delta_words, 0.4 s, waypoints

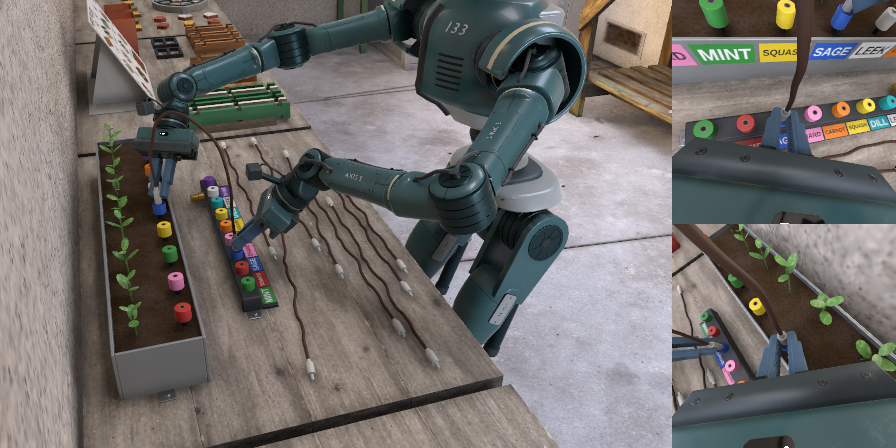R -333 612 1159, -11 71 -70, -99 1 16, 11. L -175 677 1090, -71 71 2, 3 1 100, 10. Base. Camera 744, 0 51 86, 100 0 0

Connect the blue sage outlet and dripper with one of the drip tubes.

R left 3 down 1 tipaway 0 open 15 L left 1 up 1 near 2 tipaway 0 open 15 B500500500
